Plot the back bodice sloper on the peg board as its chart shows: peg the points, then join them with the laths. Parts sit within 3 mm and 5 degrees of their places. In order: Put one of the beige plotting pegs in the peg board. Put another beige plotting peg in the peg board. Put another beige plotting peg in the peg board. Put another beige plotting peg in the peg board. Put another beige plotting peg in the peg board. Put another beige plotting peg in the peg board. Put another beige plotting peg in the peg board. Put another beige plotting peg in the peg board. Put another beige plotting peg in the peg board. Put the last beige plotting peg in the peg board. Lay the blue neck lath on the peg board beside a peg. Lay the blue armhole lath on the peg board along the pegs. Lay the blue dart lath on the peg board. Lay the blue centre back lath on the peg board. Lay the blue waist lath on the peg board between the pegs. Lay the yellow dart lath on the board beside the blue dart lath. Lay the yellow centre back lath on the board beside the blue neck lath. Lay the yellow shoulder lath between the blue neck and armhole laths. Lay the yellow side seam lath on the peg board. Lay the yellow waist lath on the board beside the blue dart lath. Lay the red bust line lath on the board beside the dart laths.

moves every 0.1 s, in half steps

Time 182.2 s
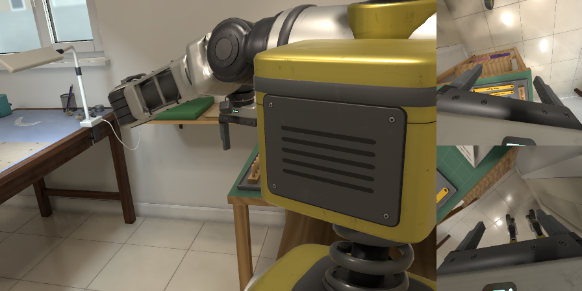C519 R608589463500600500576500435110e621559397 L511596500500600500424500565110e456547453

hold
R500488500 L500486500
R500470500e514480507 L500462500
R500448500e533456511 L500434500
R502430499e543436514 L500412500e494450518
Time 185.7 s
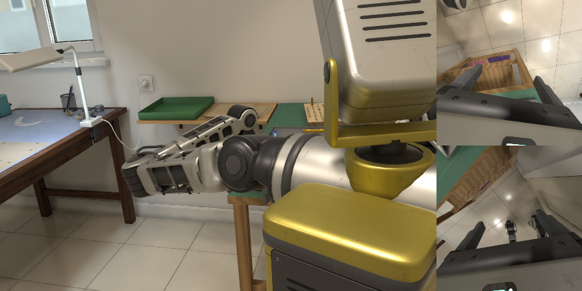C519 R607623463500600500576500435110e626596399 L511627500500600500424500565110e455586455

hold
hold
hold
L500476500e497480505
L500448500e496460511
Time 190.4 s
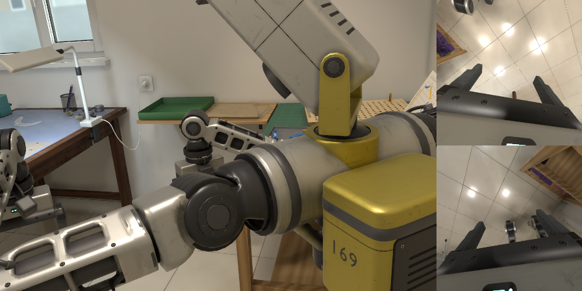C519 R482624482500600500589500545110e549596474 L410605408500600500410500456110e425573342

hold
hold
R515490508e517488520
R534476516e535478539
R553464526e551470548
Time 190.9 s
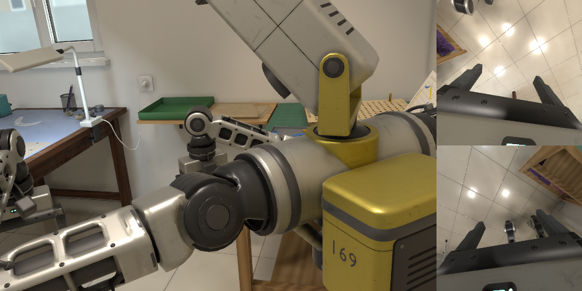C519 R486621483500600500590500544110e552594478 L410605408500600500410500456110e425573342

R563456531e562462552
R571450535e568454553
R574450535e570454546
R571452535e569452539
R564454533e565450531
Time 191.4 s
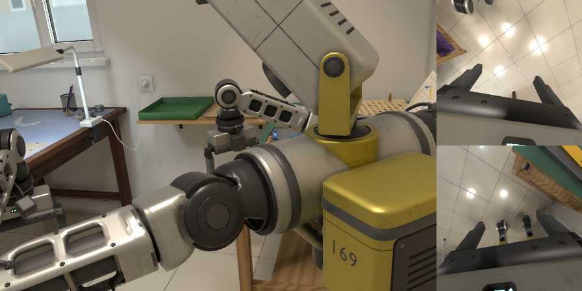C519 R503609492500600500590500544110e571582491 L410605408500600500410500456110e425573342

R549464524e553450523
R534476516e538460515
R518488509
hold
R500498500
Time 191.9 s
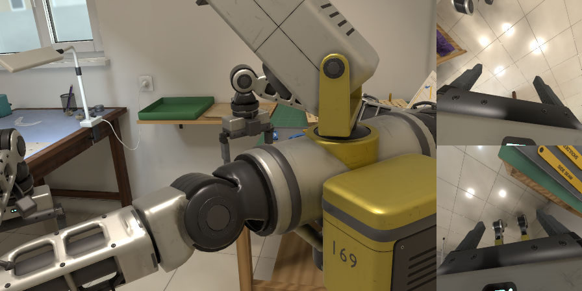C519 R512602497500600500590500544110e580574495 L410605408500600500410500456110e425573342

hold
R500500500
L498502501
L498504507503502503500
L495506512505502503500
L493510519508504506500
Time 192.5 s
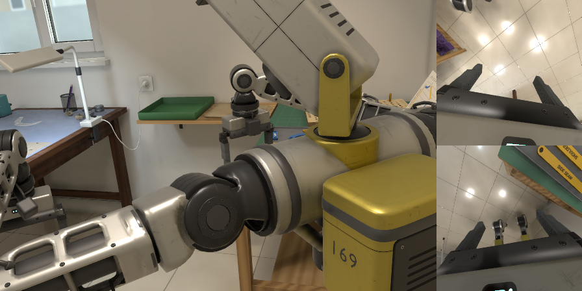C519 R512602497500600500590500544110e579574495 L409606410499600502410500456110e425573342

L491512526511506509500e502514499
L489514533515508511500e501520504
L487514540517510514500e501520507
L486514548519514516500e501520504
L486512558523516518500e501522507
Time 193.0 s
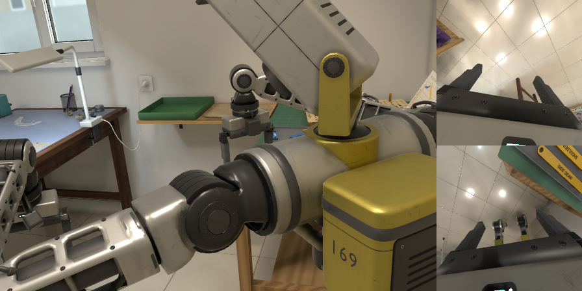C519 R512602497500600500590500544110e579574495 L406609420488598516407494464110e425577343

L487510566525520521500e501524510
L492504575526522525500e500528513
L498496585530526530500e500528518
L504488595534530531500
L514480601535536533500
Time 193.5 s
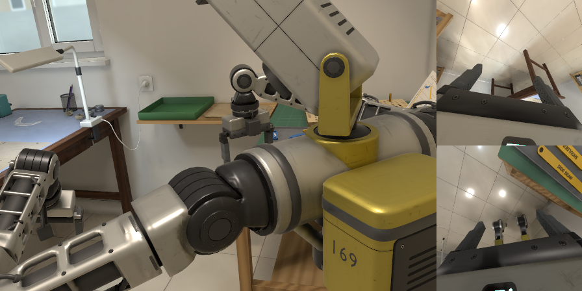C519 R512602497500600500590500544110e579574495 L404610438473587541404480480110e425583347

L528468607537540537500e499528527
L546454613539544540500e497522534
L562440615542546543500e497522537
L577426613547550547500e498518544
L591410612551552551500e495514544
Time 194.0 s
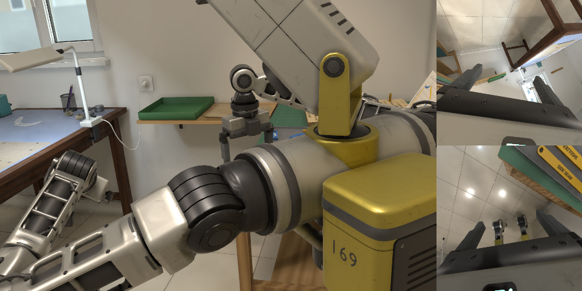C519 R512602497500600500590500544110e579574495 L417596472472549583418443506110e424590358

L602396603555552556500e494508552
L605388587558550556500e497504555
L603388573558546556500e496498558
L601396558555544559500e496494558
L601408546551542561500e498492559
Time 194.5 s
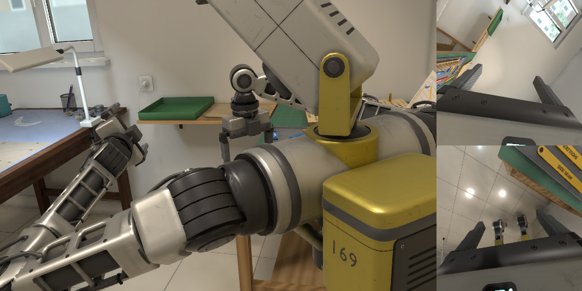C519 R512602497500600500590500544110e579574495 L445567495504493600462407495110e422590373

L602424534549542561500e500486562
L604444525544544565500
L607468515539544569500
L605494506534544571500
L599520500528544573500e505464556
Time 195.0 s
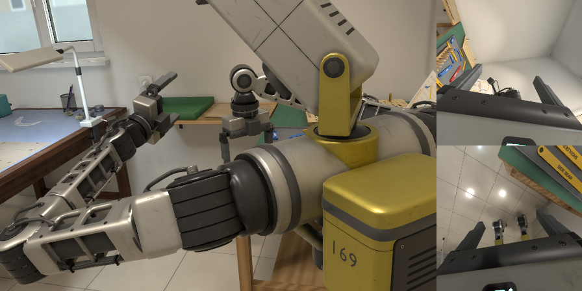C519 R512602497500600500590500544110e579574495 L471555501549474583510407465110e422584390

L587542495522542576500e507462552
L572564492513542578500e508456550
L549576487507540577500e509452545
L525586487502538577500e511450541
L500588484497536578500e511446535
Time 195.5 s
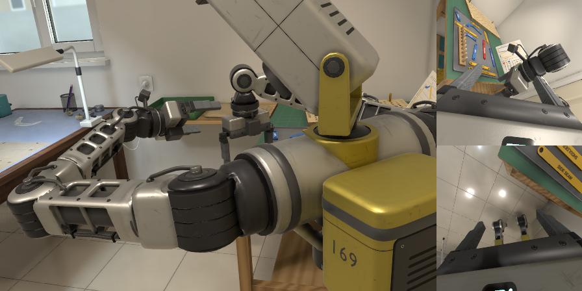C519 R512602497500600500590500544110e579574495 L490573499584521550552440439110e425572403

L476584484493532576500e513444534
L453576485490526571500
L436564483485522570500
L423550483483518567500
L415534483482512562500
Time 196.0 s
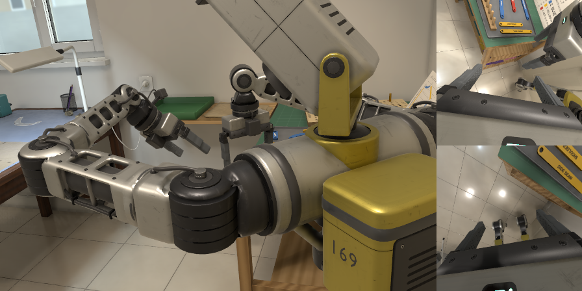C519 R512602497500600500590500544110e579574495 L477592494559576525565473429110e428558410

L412520480482508557500
L414508478483506551500
L418498480483502545500
L426490481484500540500
L438486482484500534500
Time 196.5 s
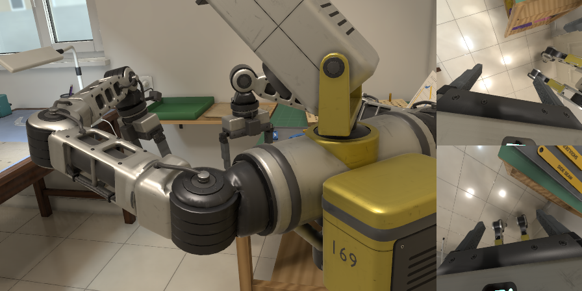C519 R512602497500600500590500544110e579574495 L454594488519598509570493429110e432548413

L449484483486498527500
L460484487491498521500
L468486490494498515500
L481492493496498511500
L493496498
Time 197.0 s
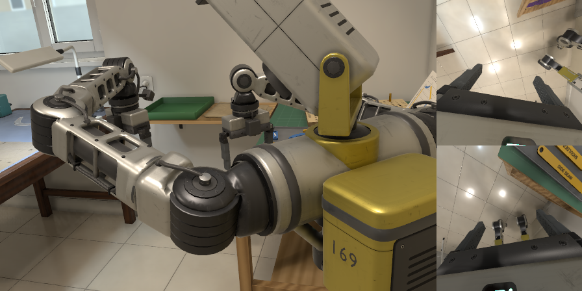C519 R512602497500600500590500544110e579574495 L443590485501600501572500430110e434543413

L500500500498500501500
hold
hold
hold
L500500500 B500500503
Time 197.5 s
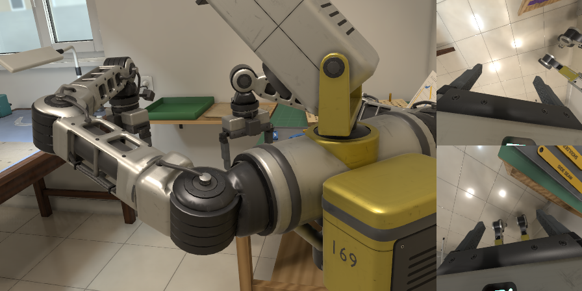C519 R512602497500600500590500544110e579574495 L443590485500600500572500430110e434543414

B501500510
B502500520
L499500498 B503500530
R499500498 B504500540
L499500498 B505500548
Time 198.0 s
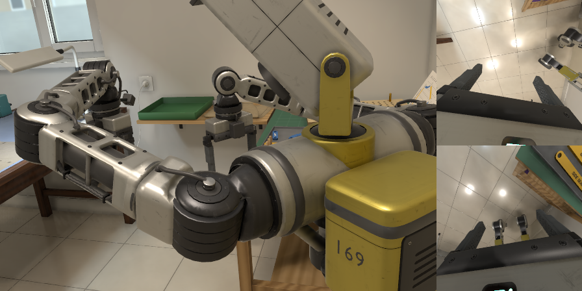C519 R500602494500600500584500554110e569574498 L432590474500600500579500438110e431543404

B506500556
R497500500 L499500498 B506501563
L499500498 B506501569
B507501573
B508500576
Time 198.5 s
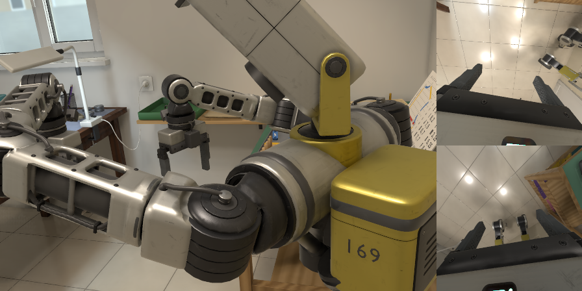C519 R472602480500600500568500574110e538574502 L411590444500600500592500461110e428543378

B508500578
B507500579
B507501578
B508501576
B508501573
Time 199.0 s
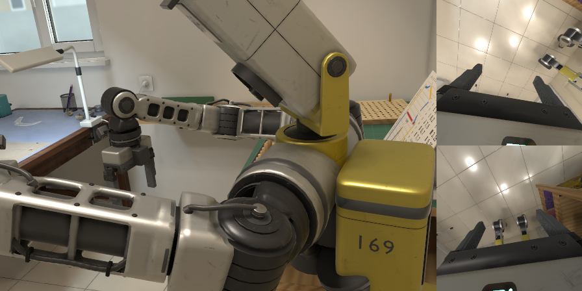C519 R445602457500600500543500590110e502574498 L398590405500600500599500489110e434543346

B507500569
B506500564
B505500557
B504500548
R501500502 B504500540
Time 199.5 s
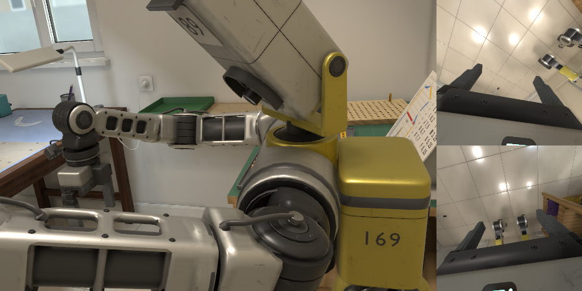C519 R431602437500600500524500597110e476574487 L396590376500600500600500510110e444543324

B503500531
L500500503 B502500521
R501500502 B501500511
L500500503 B502500502
B504500496
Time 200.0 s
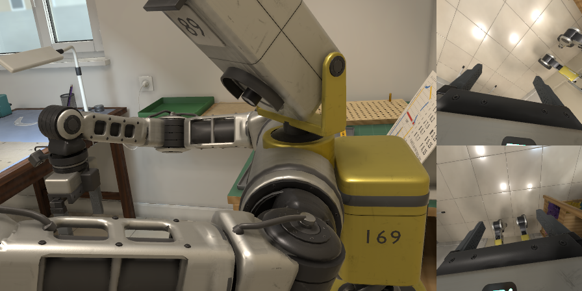C519 R427602431500600500517500599110e468574483 L396590368500600500599500517110e448543318

B507500492
B511500489
B516500486
B520500482
B523500477
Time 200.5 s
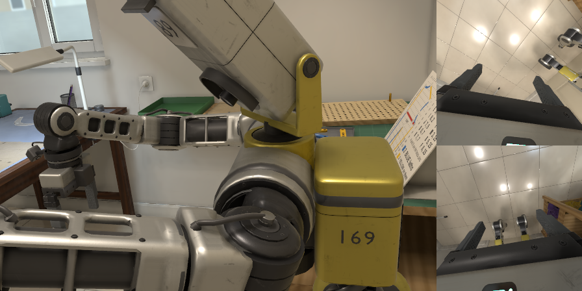C519 R421602438500600500522500597110e466574488 L386590377500600500599500511110e438543324

R500500503 L500500503 B527499473
B531499470
B534499467
B537499464
B541499461
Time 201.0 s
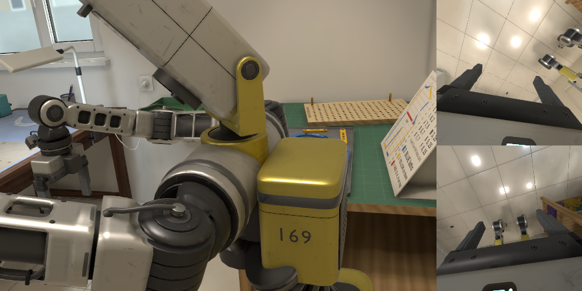C519 R410602457500600500535500594110e461574500 L368590400500600500600500499110e413543340

B545498457
B548498453
B550498451
B553497448
B556497446
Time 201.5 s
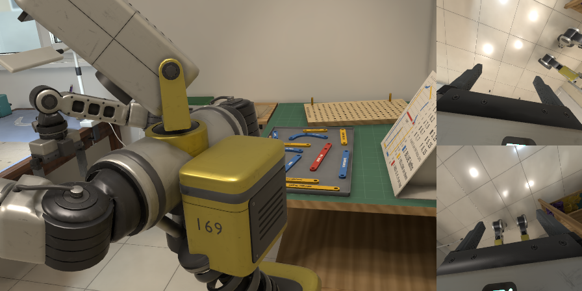C519 R397602487500600500551500586110e455574519 L345590439500600500598500480110e380543371

R501502502 L500500503 B559497443
B561497441
B563496438
B565496436
B567496435
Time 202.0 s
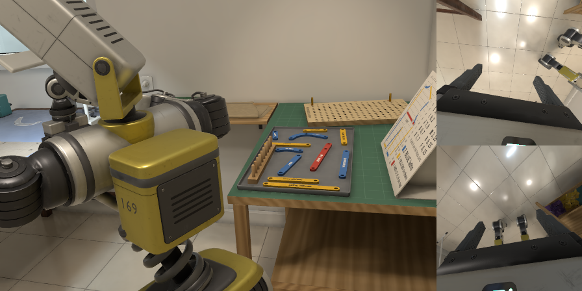C519 R390602527500600500570500571110e454574544 L328590493500600500591500457110e346543418

B568496434
B570496432
R501500502 L501500502 B571495430
B573495429
B573495429
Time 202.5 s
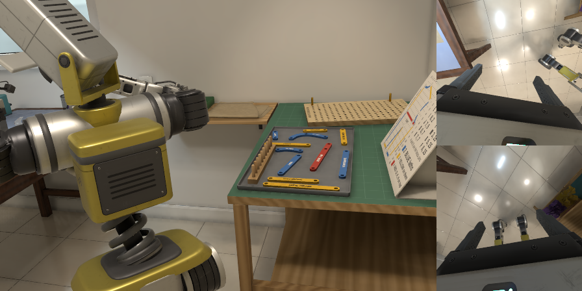C519 R393602573500600500586500550110e459574573 L324590557500600500576500435110e322543479

B574495428
B574495427
B575495427
B575495427
B574495428
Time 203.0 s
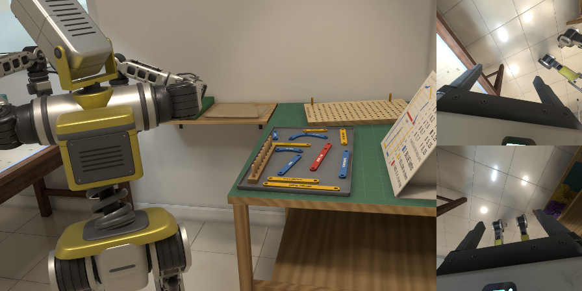C519 R409602619500600500597500524110e472574600 L339590622500600500555500417110e314543548

B574495428
B574495428
B573496429
B571496430
B570495431
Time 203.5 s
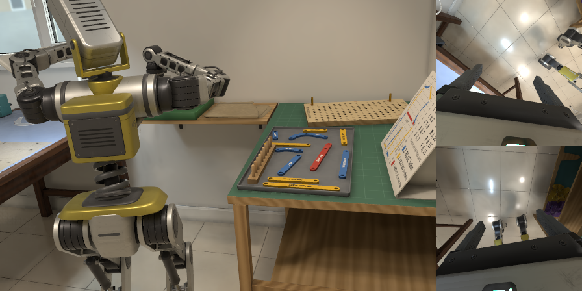C519 R436602657500600500600500497110e492574622 L369590680500600500530500405110e326543615

B569495432
B568496434
B566497436
B564497438
B562496440
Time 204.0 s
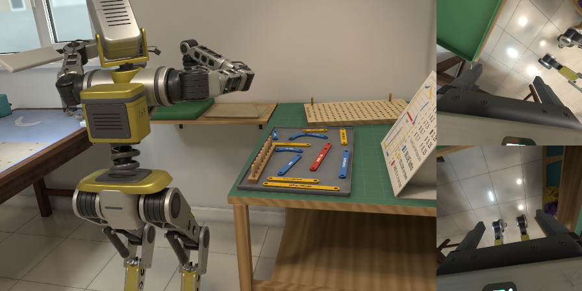C519 R469602685500600500596500473110e515574637 L410590723500600500506500400110e353543672

B559496442
B556497445
B554498447
B552498450
B549498453
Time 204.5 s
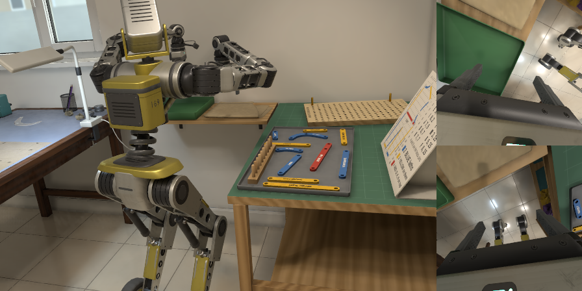C519 R501602701500600500589500454110e537574645 L451590750500600500486500401110e385543712

L499500498 B545498456
B542499459
B539499462
R498500501 B535499465
B532499469
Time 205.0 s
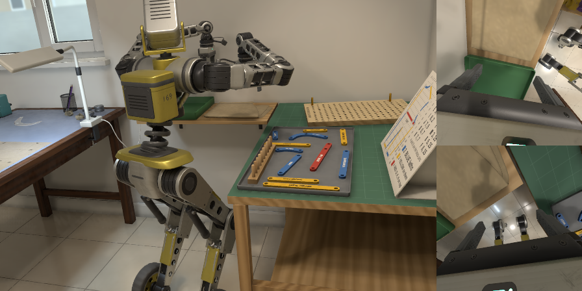C519 R526602708500600500581500441110e554574647 L483590764500600500471500404110e414543738

B528499473
B524499476
B521500480
L497498500 B517500484
R498500501 B513500487
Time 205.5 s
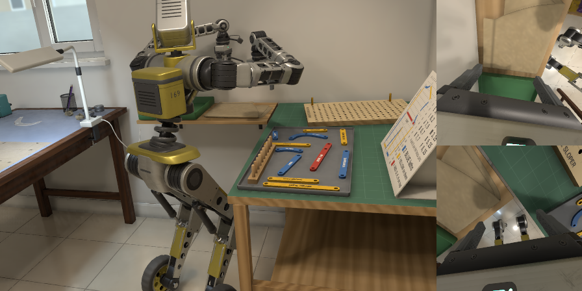C519 R539602711500600500576500435110e563574648 L501590770500600500464500407110e431543750

B509500491
B505500495
B502500497
B500500495
B500500488
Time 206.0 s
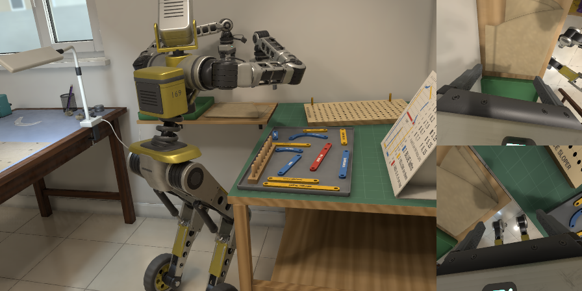C519 R542602710500600500574500433110e565574647 L506590770500600500461500408110e436543752

B500500480
B500500473
L502500499 B500500467
B501500460
R502500499 B501500453
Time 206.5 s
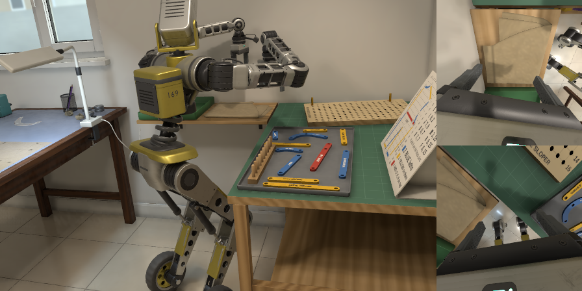C519 R550602700500600500567500425110e566574635 L520590764500600500452500412110e449543753

B500500448
L502500499 B500500443
B500500437
B500500432
B500500429
